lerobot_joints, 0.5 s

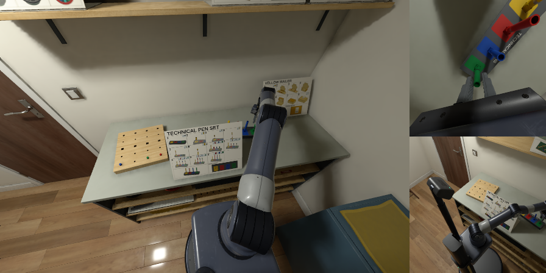R joints 29 76 24 0 80 -168, 647 -331 940, 0 -1 -100, 66 75 -1, 23. Torso joints 576. Base. Head -9 49. Camera 19 139 1598, 64 -11 -76, -16 -99 0
{"j1.pos": 29.4, "j2.pos": 75.7, "j3.pos": 23.9, "j4.pos": -0.3, "j5.pos": 80.2, "j6.pos": -167.9, "grip.pos": 21, "t1.pos": 575.7, "forward.pos": 0.0, "left.pos": 0.0, "turn_left.pos": 0.0, "pan.pos": -9.4, "tilt.pos": 49.3}

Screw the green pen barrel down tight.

{"j1.pos": 29.4, "j2.pos": 75.8, "j3.pos": 23.7, "j4.pos": -0.3, "j5.pos": 80.3, "j6.pos": -167.9, "grip.pos": 0, "t1.pos": 575.7, "forward.pos": 0.0, "left.pos": -0.1, "turn_left.pos": 0.0, "pan.pos": -9.4, "tilt.pos": 49.3}
